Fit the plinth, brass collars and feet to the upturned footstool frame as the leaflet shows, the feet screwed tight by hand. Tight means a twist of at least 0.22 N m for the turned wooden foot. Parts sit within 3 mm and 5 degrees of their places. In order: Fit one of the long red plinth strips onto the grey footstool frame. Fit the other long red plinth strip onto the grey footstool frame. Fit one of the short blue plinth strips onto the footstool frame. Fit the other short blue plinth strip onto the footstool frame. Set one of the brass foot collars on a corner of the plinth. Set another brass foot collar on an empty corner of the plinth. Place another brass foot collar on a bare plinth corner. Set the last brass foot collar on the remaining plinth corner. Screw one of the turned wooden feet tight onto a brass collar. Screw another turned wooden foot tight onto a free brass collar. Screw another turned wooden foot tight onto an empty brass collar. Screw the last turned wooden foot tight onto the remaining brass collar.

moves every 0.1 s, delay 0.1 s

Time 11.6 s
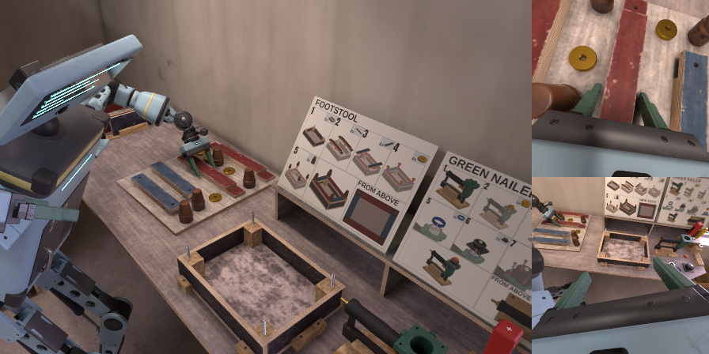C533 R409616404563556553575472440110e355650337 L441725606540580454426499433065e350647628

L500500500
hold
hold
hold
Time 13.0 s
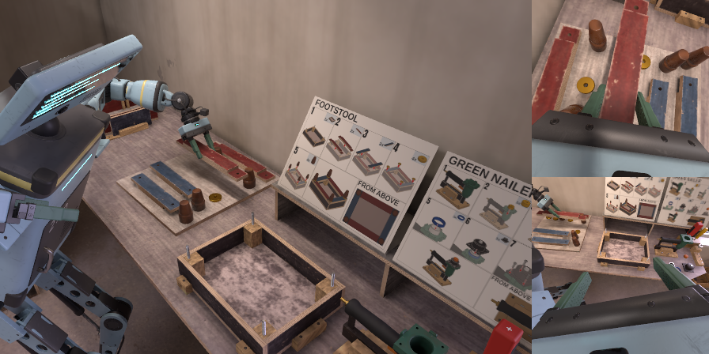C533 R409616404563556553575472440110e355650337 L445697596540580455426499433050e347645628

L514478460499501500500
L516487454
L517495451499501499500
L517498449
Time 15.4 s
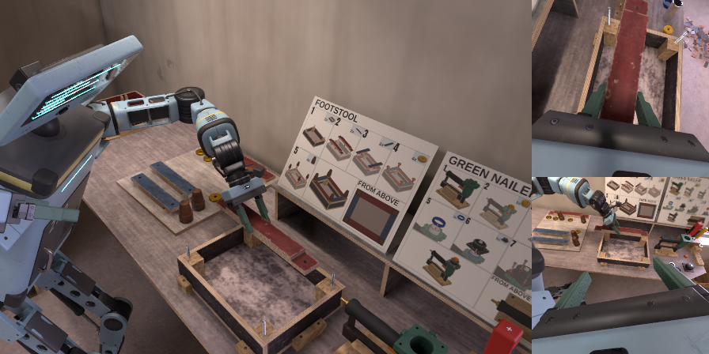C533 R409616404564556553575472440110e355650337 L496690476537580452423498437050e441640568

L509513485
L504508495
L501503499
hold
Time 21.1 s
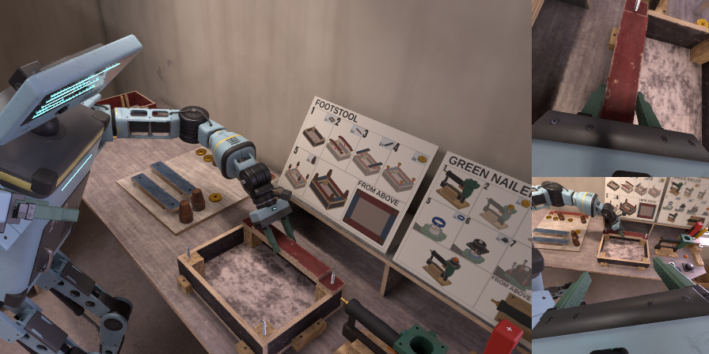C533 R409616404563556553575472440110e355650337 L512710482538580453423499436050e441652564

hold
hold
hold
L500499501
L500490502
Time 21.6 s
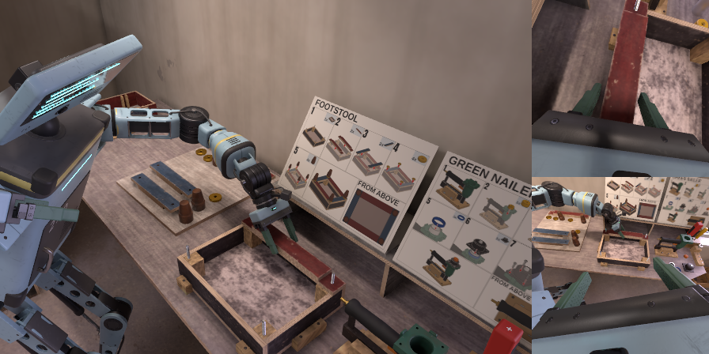C533 R409616404563556553575472440110e355650337 L512710482538580453423499436066e441652564

L498479505500500500496
L490474512
L481475522
L473484531e485486541
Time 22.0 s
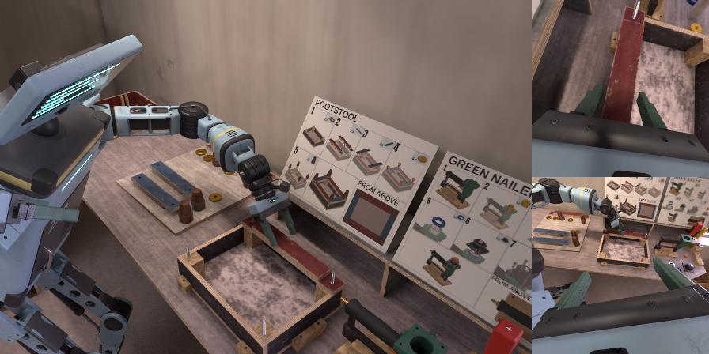C533 R409616404563556553575472440110e355650337 L509701486538580453423499436062e439647573

L467494535499500500500e480490545
L464500537
L464501538499500500500
L464501539500499500500
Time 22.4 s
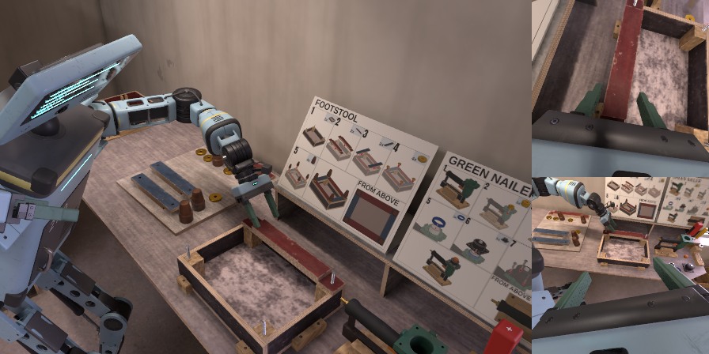C533 R409616404563556553575472440110e355650337 L495698501539579453423499436062e429644592

L464501540500499500500
L466501541
L469501543499500500500
L473501545
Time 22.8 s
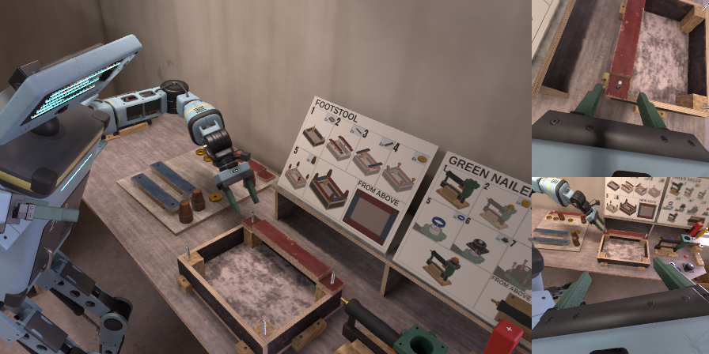C533 R409616404563556553575472440110e355650337 L481698518540579453424499435062e414645609

L476501548e455495531
L480501549500499500500
L483500550
L488500552
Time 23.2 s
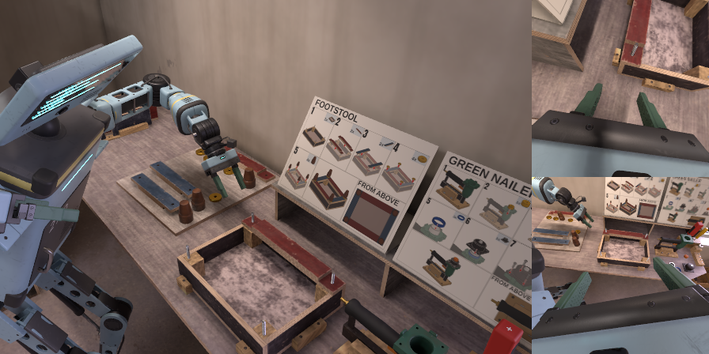C533 R409616404563556553575472440110e355650336 L471698539541578453425499434062e394644622

L492500553
L495501553500500500500
L498501553500499500500
L501501553
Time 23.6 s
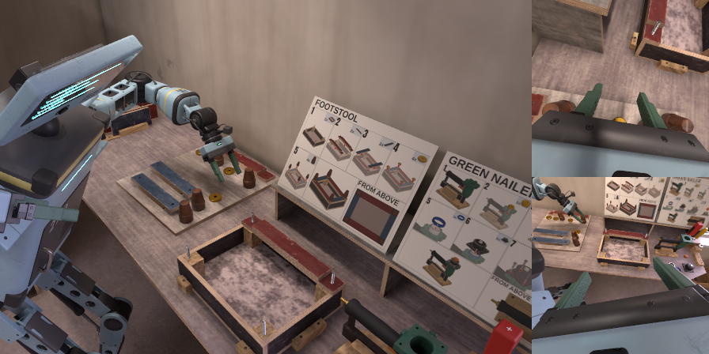C533 R409616404564556553575472440110e355650336 L468698562541578452425499434062e379644627

L502500553
L502500553500500500500
L502500554
L502501553500499500500
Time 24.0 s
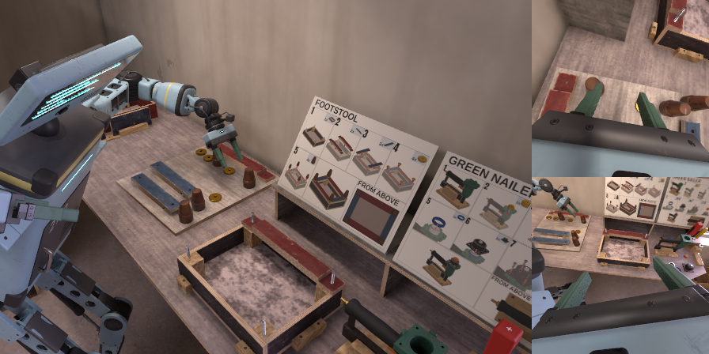C533 R409616404563556553575472440110e355650336 L469698584541577452425499434062e372643628

L502501553
L502501552
L501503552
L500510550
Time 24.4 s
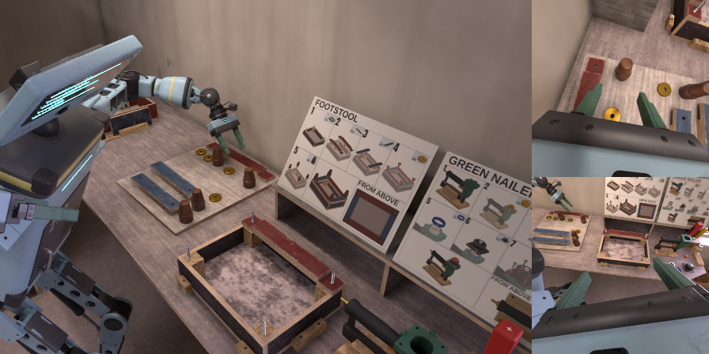C533 R409616404563556553575472440110e355650336 L471698607542577452426499433062e373643628

L498517548500499499500
L496524541
L495527532
L495525522
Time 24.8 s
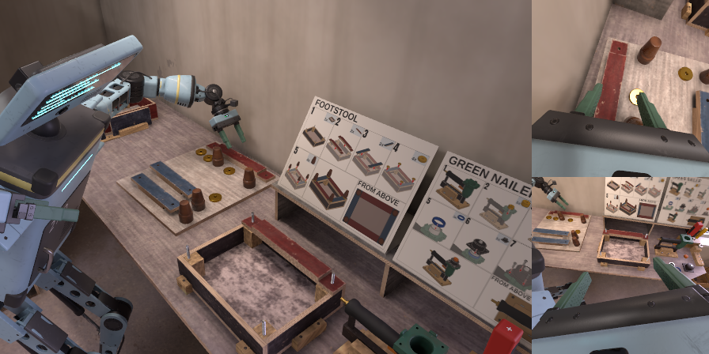C533 R409616404564556553575472440110e355650337 L470706626543576451426499433062e377645627

L496519514
L498511507
hold
hold
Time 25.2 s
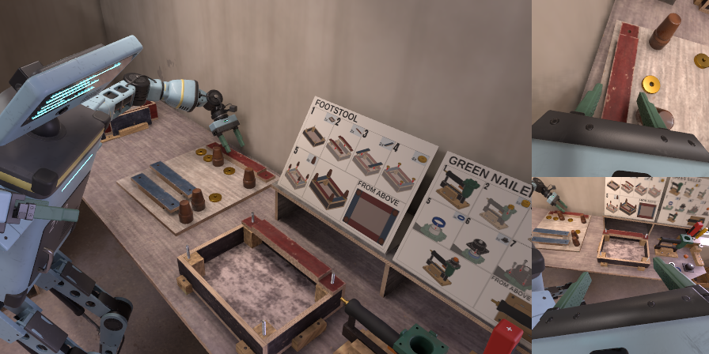C533 R409616404563556553575472440110e355650337 L469713631543576451426499433062e380646626

hold
L500507501
L500515501
L500519500
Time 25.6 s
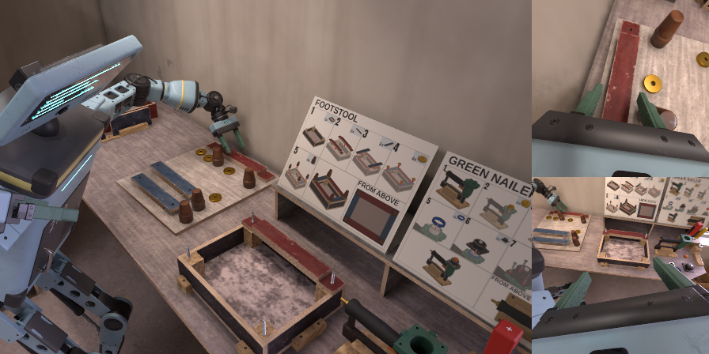C533 R409616404564556553575472440110e355650337 L469715631543576452426499433062e380647626

L500518500
L500516500
L500514500
L500509500
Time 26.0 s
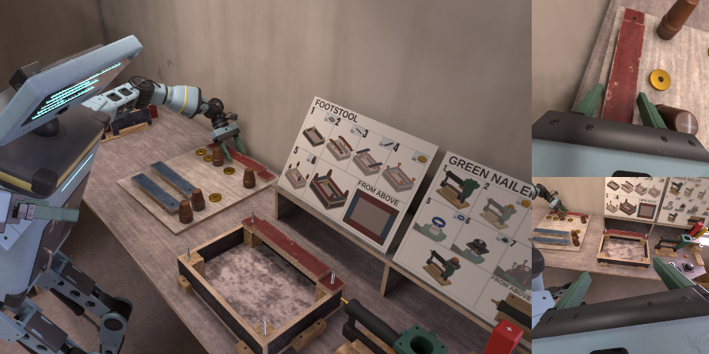C533 R409616404563556553575472440110e355650337 L469723631543576452426499432062e383650625

hold
hold
L500499500500500500479
hold
hold
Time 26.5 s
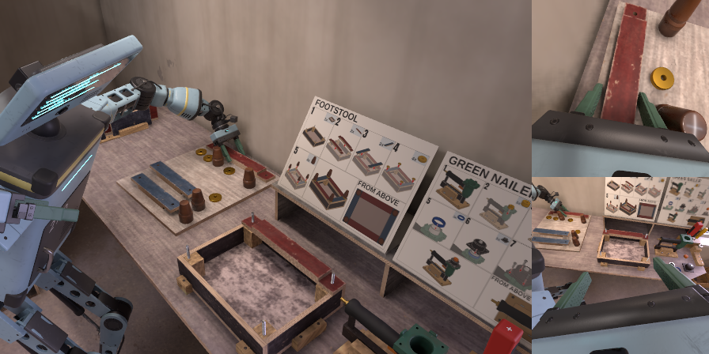C533 R409616404563556553575472440110e355650337 L469724631543576452426499432055e384650625

hold
hold
hold
L500489500
L500476500
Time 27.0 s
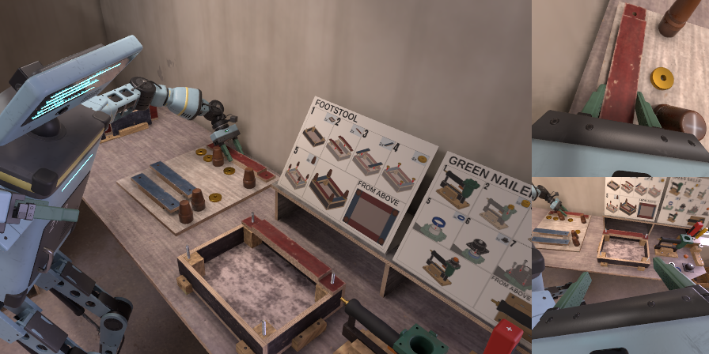C533 R409616404563556553575472440110e355650336 L469722631543576452426499433050e383649625

L501464500
L500458498
L495457490499500500500
L490461480
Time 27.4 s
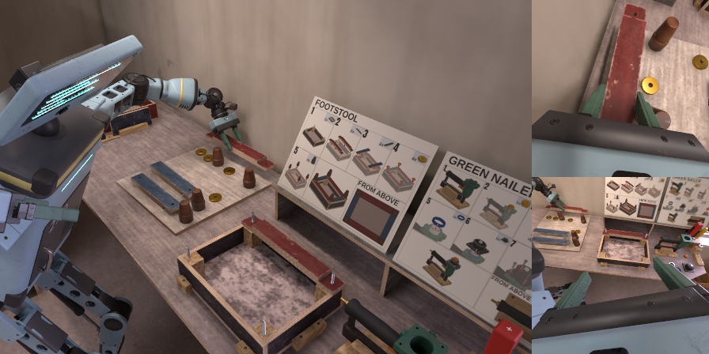C533 R409616404563556553575472440110e355650336 L468706630543577452426499432050e376645627

L485471467
L481480457
L478484453e467494502
L478486452e470497500
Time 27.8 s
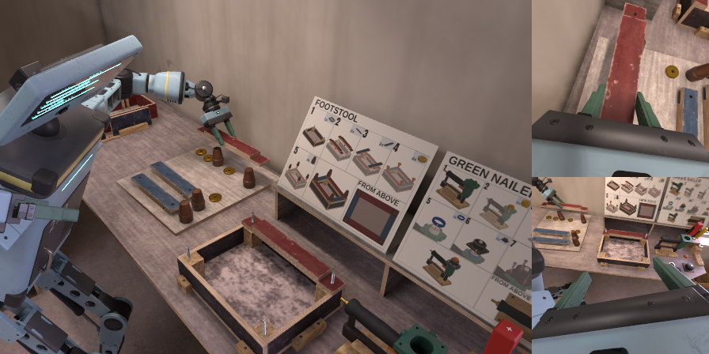C533 R409616404563556553575472440110e355650337 L460696613543577453427499432050e362641629

L480488450499501499500e475497499
L483489449e482493498
L489491447e493495499
L496494446499501500500e504498500
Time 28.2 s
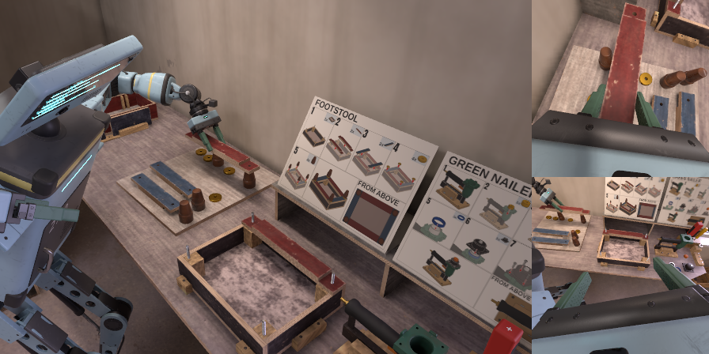C533 R409617404563556553575472440110e354650336 L452692592543577452426499432050e354639628

L504494446e514501501
L507500446499502500500
L511499446
L511499445
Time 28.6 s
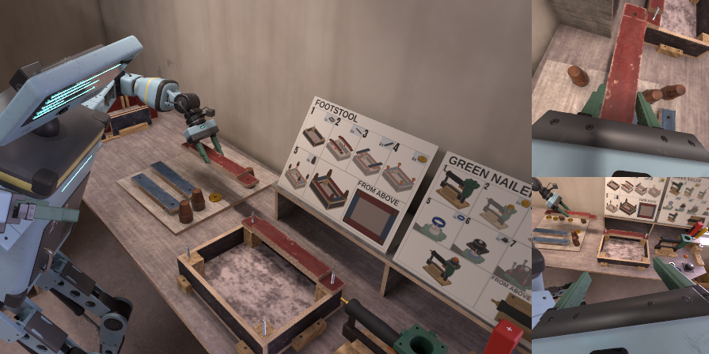C533 R409616404563556553575472440110e354650336 L455691569542577452425499434050e363640629

L511499445
L511499446499501500500
L511500446
L511500446e549510487
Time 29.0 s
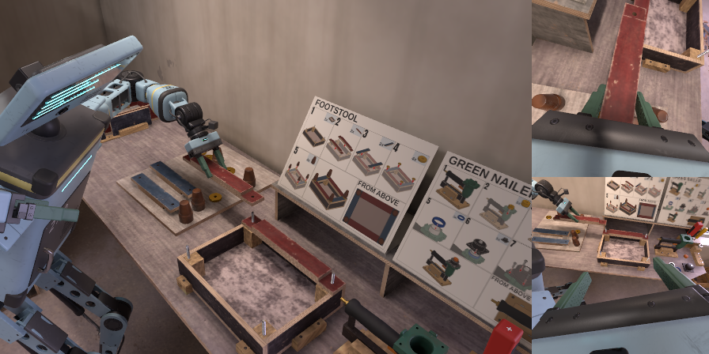C533 R409616404563556553575472440110e354650336 L459692546542577451425499434050e381645626

L511499446500501500500
L511499446
L510500446
L510499447499501500500
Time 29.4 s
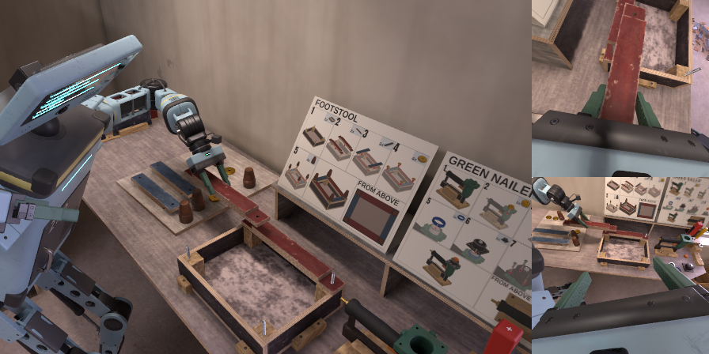C533 R409616404563556553575472440110e355650337 L464692522541577452424499434050e404650616

L510499447e547507465
L510500447e545505461
L510500446e542505458
L511499446500501500500
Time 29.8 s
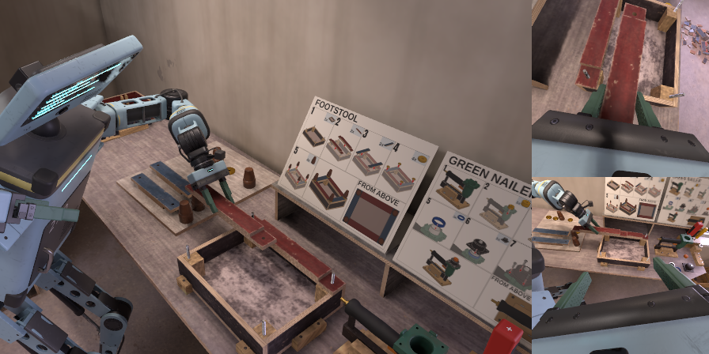C533 R409616404563556553575472440110e355650336 L468692499541577451424499435050e423653600

L511499447
L510500447
L511501448499501499500e525503452
L513501449e521501452
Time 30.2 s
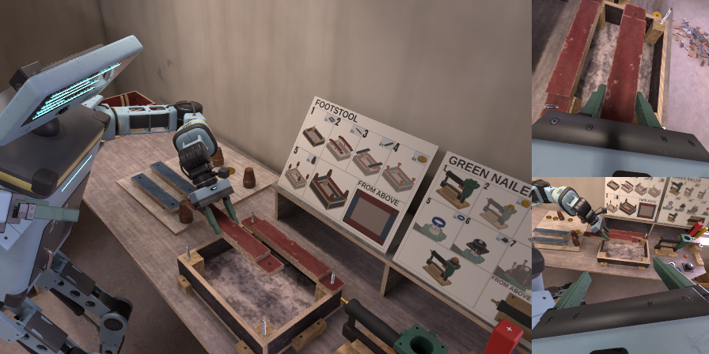C533 R409616404563556553575472440110e354650336 L472693476540578451423499436050e436655579

L515501453e517501454
L514502458
L512502468
L510501478
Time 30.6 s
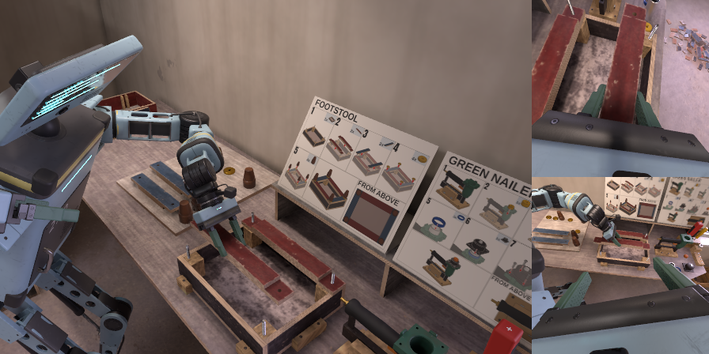C533 R409616404563556553575472440110e355650336 L478693458540577451423499436050e442656560

L506500489
L502500497500501500500
hold
hold
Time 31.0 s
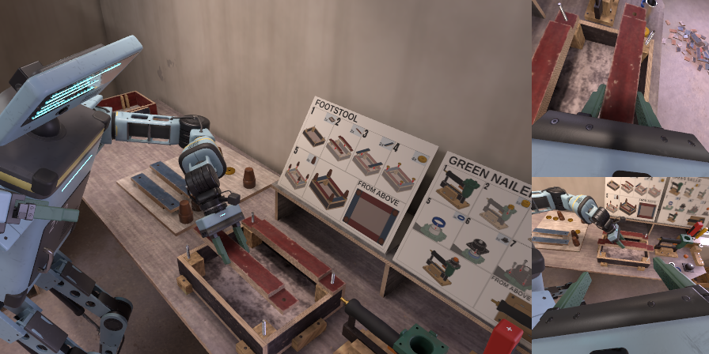C533 R409616404563556553575472440110e355650336 L480694455539577450422499437050e442656557

L492499495
L485500488
L479501482500499499500
L478501481
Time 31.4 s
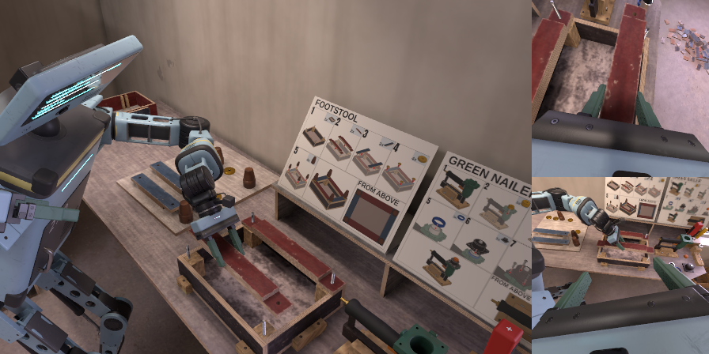C533 R409616404563556553575472440110e355650336 L474694451540577451423499436050e442657554

L480501484
L486502489
L492505494
L497507497e500500497
